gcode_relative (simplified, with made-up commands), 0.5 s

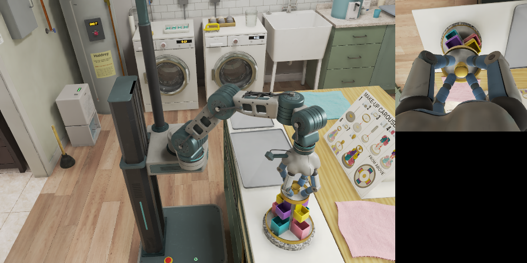R 443 -437 217, 0 0 -100, 75 66 0, 39, tips 0 -29 157, 29 0 157, 0 29 157, -30 0 157. Base. Camera 147 -1126 961, -1 81 -59, 100 -3 -5

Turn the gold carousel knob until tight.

G91 G1 X0.4 Y0.7 Z-0.8 A-0.2 B0.1 C59.6 S39.2
